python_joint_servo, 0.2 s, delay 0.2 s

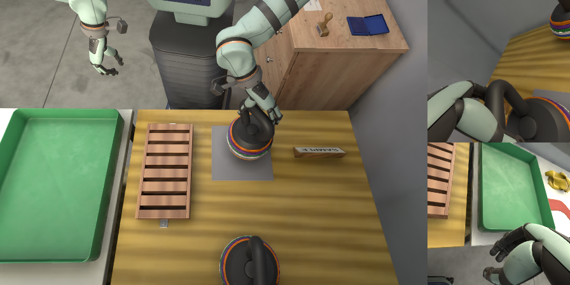R joints 110 67 -83 126 127 -106 151, 417 -135 184, -33 23 -91, 75 -53 -41, 17, tips 13 24 104, 20 54 105, 5 54 105. L joints 140 64 -134 113 116 -94 162, 512 298 182, 0 1 -100, -34 -94 -1, 80, tips 22 7 104, 15 -86 105, 5 -85 105. Torso joints 179. Base. Camera 855 227 715, -42 -6 -91, -17 98 2
right.servo_j([1.927, 1.171, -1.444, 2.199, 2.225, -1.843, 2.627])
right.gripper.move(0.017)
right.move_thumb(0.013, 0.024, 0.104)
right.move_index(0.020, 0.054, 0.105)
right.move_middle(0.005, 0.054, 0.105)
left.servo_j([2.443, 1.122, -2.336, 1.969, 2.032, -1.638, 2.822])
left.gripper.move(0.080)
left.move_thumb(0.022, 0.007, 0.104)
left.move_index(0.015, -0.086, 0.105)
left.move_middle(0.005, -0.085, 0.105)
torso.move(0.179)
base.move(0.000, 0.000, 0.000)

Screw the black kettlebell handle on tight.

right.servo_j([1.925, 1.171, -1.444, 2.197, 2.222, -1.842, 2.626])
left.servo_j([2.378, 1.259, -2.232, 2.059, 1.827, -1.591, 2.604])
left.gripper.move(0.076)
left.move_thumb(0.008, 0.005, 0.104)
left.move_index(0.021, -0.083, 0.105)
